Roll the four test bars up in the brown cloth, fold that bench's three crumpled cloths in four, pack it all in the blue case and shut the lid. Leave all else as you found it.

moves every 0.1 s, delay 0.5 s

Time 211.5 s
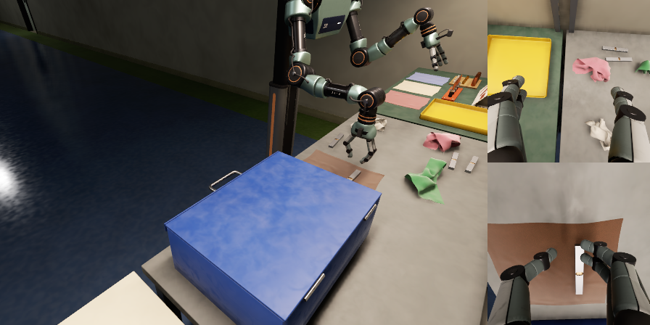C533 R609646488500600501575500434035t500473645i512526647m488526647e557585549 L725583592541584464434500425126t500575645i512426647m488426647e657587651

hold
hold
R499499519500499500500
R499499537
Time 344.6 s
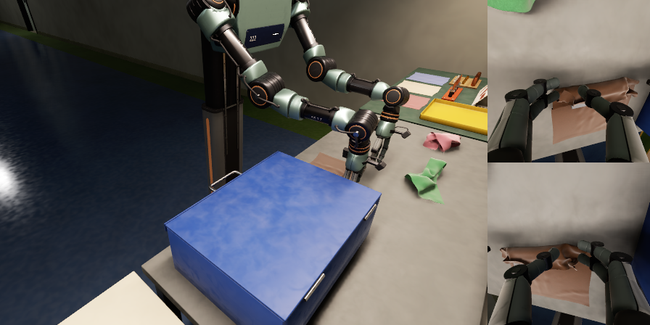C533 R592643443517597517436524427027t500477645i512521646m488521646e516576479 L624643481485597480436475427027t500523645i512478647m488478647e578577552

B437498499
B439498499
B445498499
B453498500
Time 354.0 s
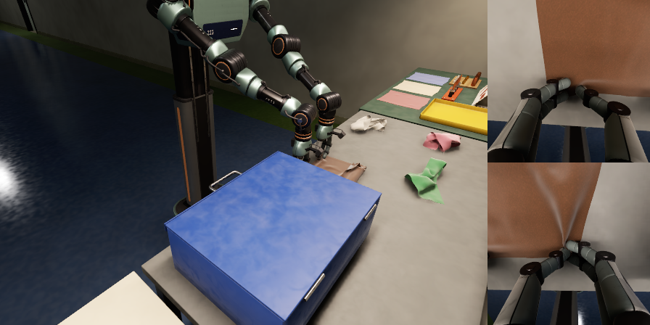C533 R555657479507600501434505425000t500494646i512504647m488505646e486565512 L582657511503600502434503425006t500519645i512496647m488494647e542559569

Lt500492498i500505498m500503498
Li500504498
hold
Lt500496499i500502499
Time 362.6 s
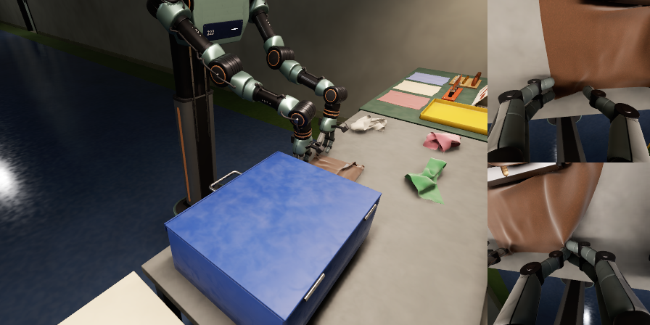C533 R556649478515597517436522427000t500494646i512505647m488505646e482568509 L582652512490599488435484426042t500530645i512470647m488471647e539572579

hold
hold
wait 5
L497500500501500499500i500501500
L494503498t500495499i500504499m500504499
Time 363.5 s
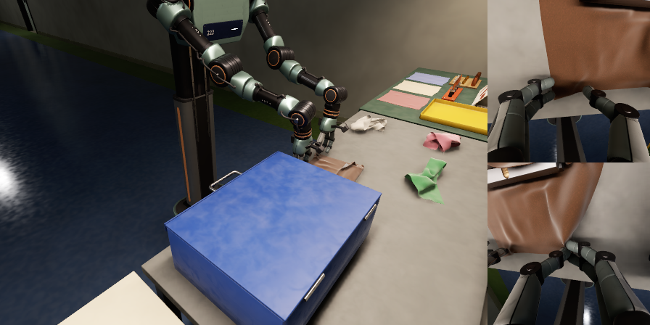C533 R556649478515597517436522427000t500494646i512505647m488505646e482568509 L582652512490599488435484426042t500530645i512470647m488471647e539572579

L492504496502500498500t500498500i500503500m500503500
L493504496t500494499i500504499m500505499
L495503498501500499500t500501500i500499500m500499500
L497503500t500501500i500500501m500499500
L498503501t500502501i500499501
L498503501
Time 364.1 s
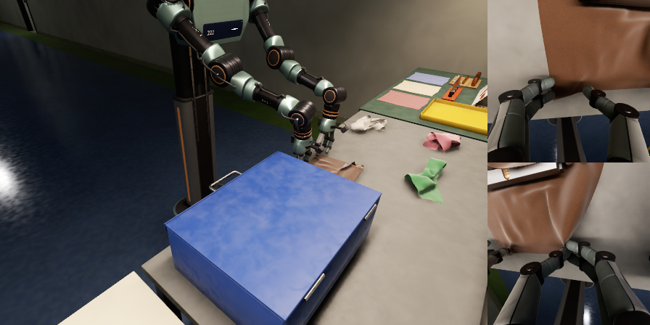C533 R556649478515597517436522427000t500494646i512505647m488505646e483568509 L581653512490599489435485425038t500528645i512472646m488473646e538571578

L498501501
L498500500
L497500500
L496500500
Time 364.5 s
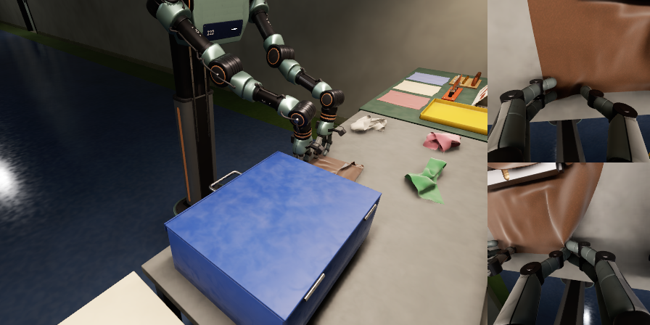C533 R556650478515597517436522427000t500494646i512505647m488505646e483568509 L579655510492599491435488425037t500527645i512473647m488474646e539570576

L496500500
L496500500
L496500500
L496500500
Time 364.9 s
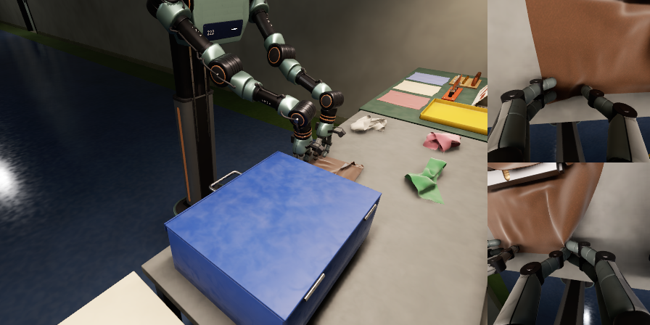C533 R556649478515597517436522427000t500494646i512505647m488505646e483568509 L579656510492599491435488425037t500528646i512474647m488473646e539568575

L496500500
L496500500
L496500500
L496500500
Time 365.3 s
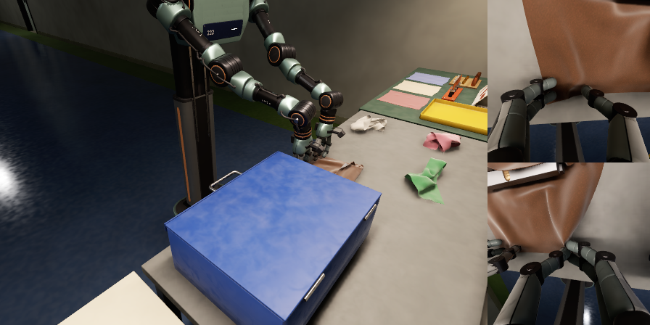C533 R556649478515597517436522427000t500494646i512505647m488505646e483568509 L578656509492599491435488425037t500528646i512474647m488473646e539568575

L497500500
L497500500
L496500500500500500500
hold
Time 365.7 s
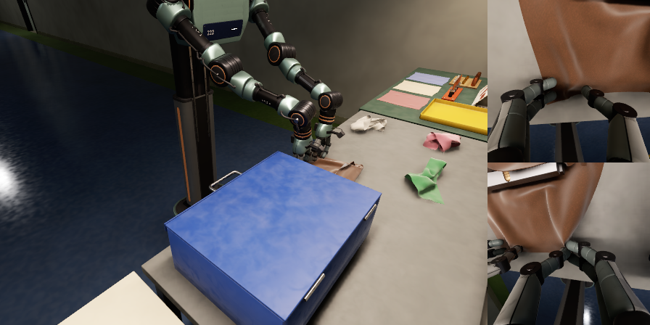C533 R556649478515597517436522427000t500494646i512505647m488505646e483568508 L578656508492599490435488425037t500528646i512474647m488473646e539567574

L496500501
L496500501i500499500
L496500500
L496500500
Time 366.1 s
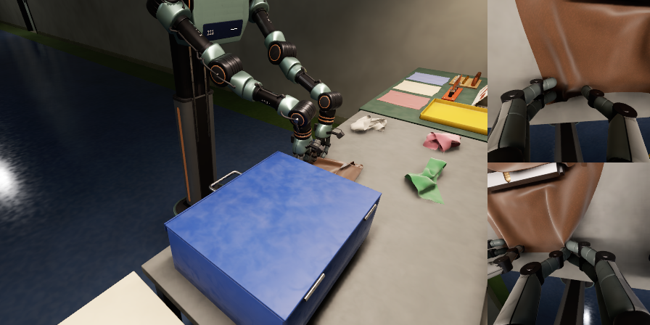C533 R556649478515597517436522427000t500494646i512505647m488505646e483568508 L577656507492599491435488425037t500528646i512474646m488473646e539566573

Lm500500501
L497499502
hold
hold
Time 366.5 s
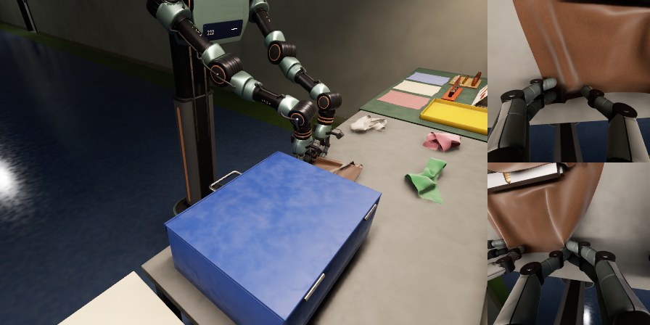C533 R556649478515597517436522427000t500494646i512505647m488505646e483568509 L576656507493599491435488425037t500528646i512474646m488473646e539565572

hold
hold
hold
hold
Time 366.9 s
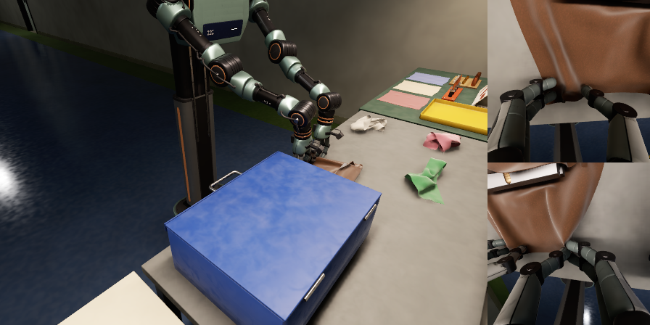C533 R556649478515597517436522427000t500494646i512505647m488505646e483568509 L576656506493599491435488425037t500528646i512473646m488474646e539565572

Li500501501
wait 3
Lm500499500
Li500499500
hold
hold
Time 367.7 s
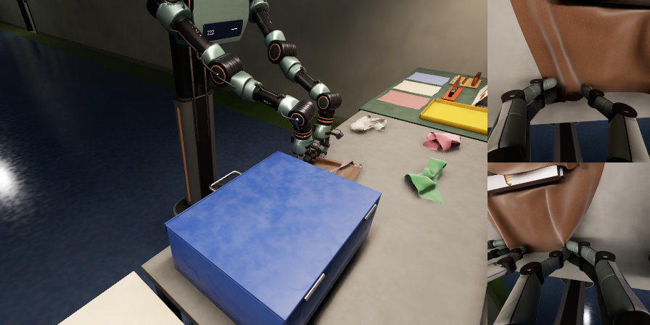C533 R556649478515597517436522427000t500494646i512505647m488505646e483568509 L576656506493599491435488425036t500528646i512474647m488474647e539565572

Li500499500
hold
hold
Li500499500
hold
Lm500499501
hold
Li500499500
hold
Lm500498500
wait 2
Li500501500
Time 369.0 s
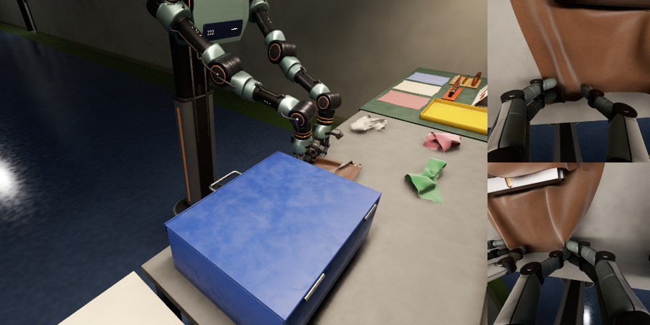C533 R556649478515597517436522427000t500494646i512505647m488505646e483568509 L576656506492599491435488425037t500528646i512474646m488474647e539565572

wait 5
Li500500501
Lm500499501
Li500499501
hold
Li500499500
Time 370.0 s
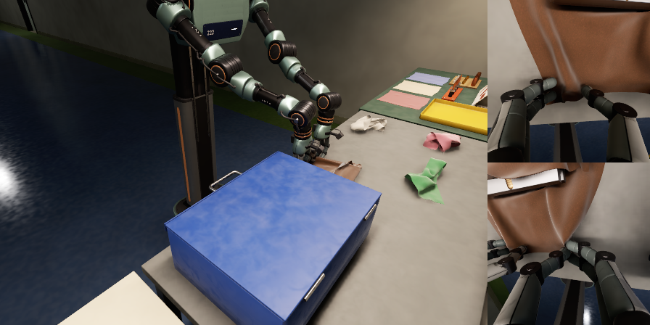C533 R556649478515597517436522427000t500494646i512505647m488505646e483568509 L576656506492599491435488425037t500528646i512474647m488473646e539565572

Lt500494500i500506500m500505500
L498501503501500499500
L499501503502500498500t500494500m500505500
L498501502502500498500t500494500i500505500m500505500
L498500502502500498500t500494500i500505500m500505500
L498500502t500494500i500505500m500504500
Lt500494500i500505500m500504500
Lt500494499i500504500m500504500
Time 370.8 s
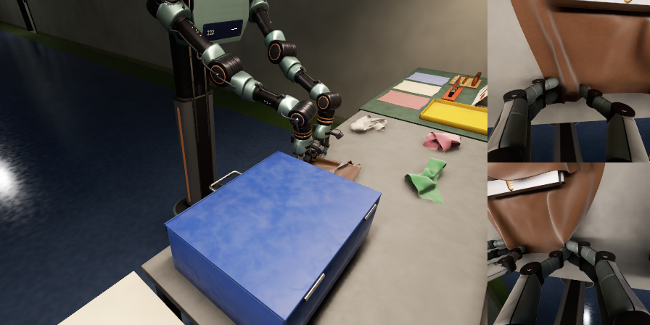C533 R556649478515597517436522427000t500494646i512505647m488505646e483568509 L576656506494599492435490425028t500523646i512479647m488478647e540564571

Lt500494500i500504501m500504501
Lt500495500i500504501m500504501
Lt500496500i500504500m500504500
Lt500495500i500505500m500505500
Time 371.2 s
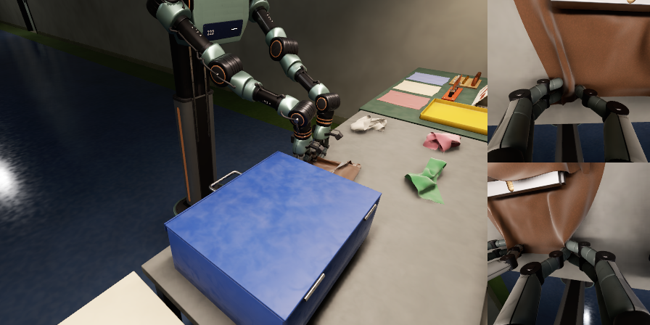C533 R556649478515597517436522427000t500494646i512504647m488506647e483568508 L576657506496600494434493425015t500516646i512485646m488483646e541560569

Lt500495500i500505500m500505500
Lt500495500i500505500
Lt500494499i500505500m500504500
Lt500494499i500506500m500505500
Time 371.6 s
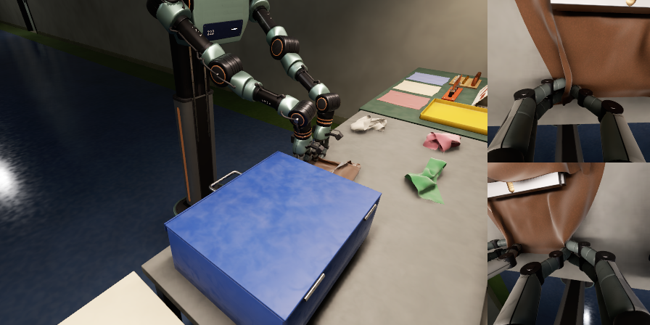C533 R556649478515597517436522427000t500494646i512504647m488506647e483568509 L576657506496600494434493425004t500510646i512490647m488488647e541560569

Lt500498499i500501500m500505500
L499497503498500502500i500501499m500506499
L500494504496500503500t500491496i500507497m500505497
L501492503495500504500t500482491i500514494m500511494
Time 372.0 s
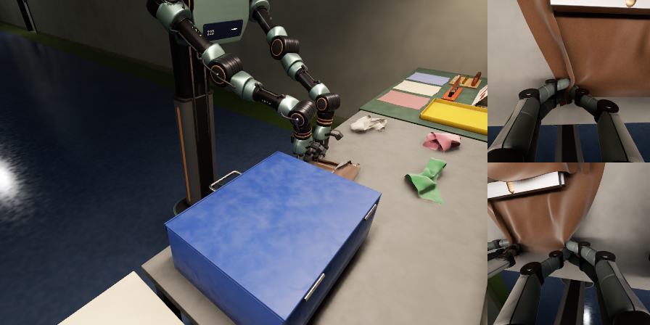C533 R556649478515597517436522427000t500494646i512504647m488506647e483568509 L576657506496600494435493425000t500506647i512494647m488493647e541560569

L501491502495500504500t500474485i500519490m500517490
L501490502495500504500t500473484i500521489m500519490
L501491502496500504500
L501491502496501505500
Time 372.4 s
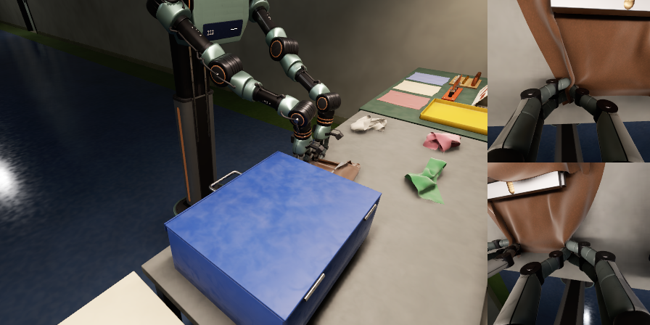C533 R556650478515597517436522427000t500494646i512504647m488506647e483568508 L577656506494599491435489425000t500507647i512494647m488495648e539566572

L502490501495501505500
L501491502495500504500
L501492502496500504500
hold
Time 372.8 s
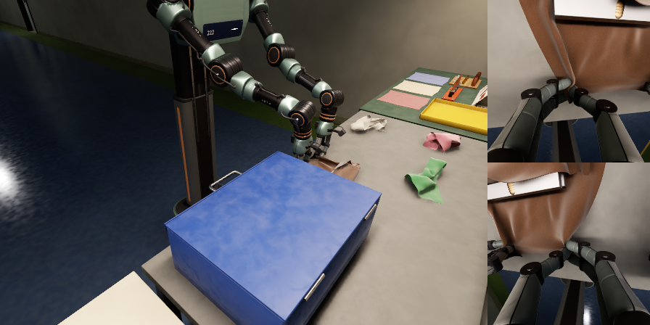C533 R556649478515597517436522427000t500494646i512504647m488506647e482568509 L577653506488598485436481426000t500506646i512495647m488494647e539569576

L499497501499500501500
hold
hold
hold
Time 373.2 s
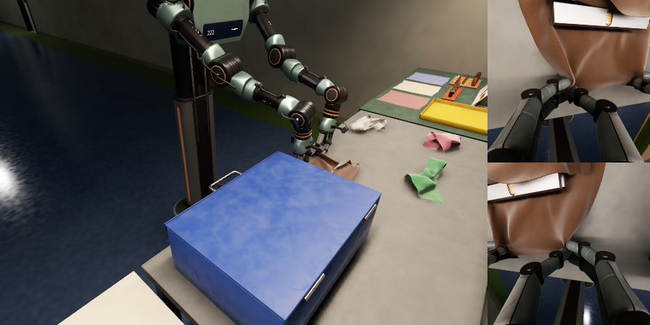C533 R556649478515597517436522427000t500494646i512504647m488506647e482568509 L578650506481596479437472428000t500506646i512495647m488495647e540571578

hold
hold
hold
hold
hold
